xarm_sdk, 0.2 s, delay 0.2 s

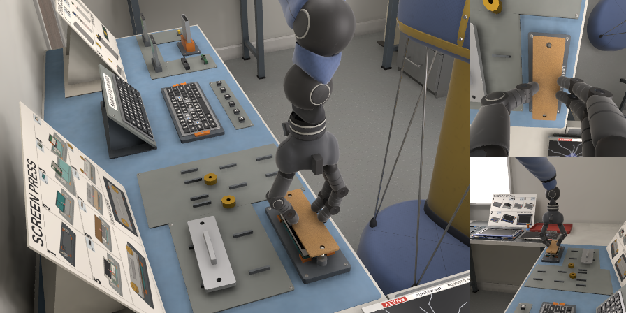R 769 229 69, -1 -1 -100, -97 24 1, 32, tips 0 -28 177, 15 27 178, -15 27 178. Camera 1212 802 703, -38 -73 -57, -86 50 -7
arm.set_servo_cartesian([769.4, 228.6, 68.6, 179.5, -0.5, -103.7])
arm.set_gripper_position(178)
arm.move_thumb(0.0, -27.6, 176.6)
arm.move_index(15.2, 26.8, 178.4)
arm.move_middle(-15.2, 26.8, 178.2)

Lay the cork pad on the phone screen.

arm.set_servo_cartesian([769.0, 229.1, 47.3, 179.6, -0.4, -103.7])
arm.set_gripper_position(95)
arm.move_thumb(0.0, -23.2, 175.1)
arm.move_index(15.2, 23.2, 177.5)
arm.move_middle(-15.2, 22.8, 177.3)
